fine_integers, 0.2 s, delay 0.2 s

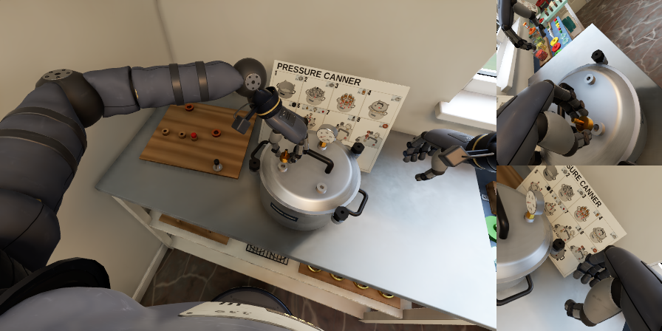R 482 -300 277, 0 0 -100, 96 27 0, 34, tips 16 22 124, 21 71 125, 4 72 125, -13 72 121, -28 74 109. L 487 -8 236, 0 0 -100, 12 99 0, 18, tips 15 -30 124, 24 -63 125, 6 -63 125, -10 -42 56, -22 -41 51. Base. Head 12 57. Camera 119 14 729, 54 11 -84, 20 -98 0
48233,-30032,27682,19009,24995,-27,3415,1552,2231,12388,2136,7137,12532,412,7156,12528,-1257,7190,12132,-2771,7383,10926,48660,-791,23565,1943,31342,3,1816,1514,-2953,12407,2407,-6266,12515,599,-6271,12487,-1028,-4185,5620,-2168,-4111,5142,0,0,0,2008,9912

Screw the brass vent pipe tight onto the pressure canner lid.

48226,-30049,27682,19007,24994,-27,3443,1549,2239,12388,2154,7209,12494,413,7152,12531,-1255,7193,12129,-2769,7354,10878,48434,-664,21929,1947,31426,-28,341,1684,-4567,11961,2257,-5414,12238,632,-5501,12178,-1048,-4205,5578,-2095,-4032,5236,-5,0,-2,2013,9908
